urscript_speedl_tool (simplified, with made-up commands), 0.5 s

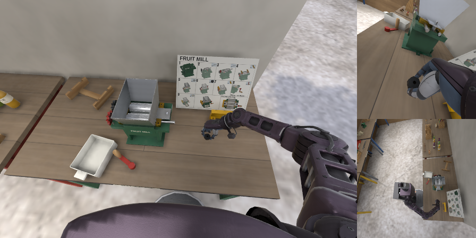R 141 672 319, -12 97 -23, -88 0 47, 15, tips 13 19 104, 12 56 105, 6 38 52, -8 36 47, -19 35 43. Base. Head 4 58. Camera 745, 0 85 53, 100 0 0

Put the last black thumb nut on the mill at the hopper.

speedl(in_tool([0.023, 0.094, -0.063, 0.04, 0.01, -0.17]), a=5)
rq_move(254)
set_thumb([0.000, 0.000, 0.000])
set_index([0.000, 0.000, 0.000])
set_middle([0.000, 0.000, 0.000])
set_ring([0.000, 0.000, 0.000])
set_little([0.000, 0.000, 0.000])
set_base([0.000, 0.000, 0.000])
set_head([0.00, 0.00])
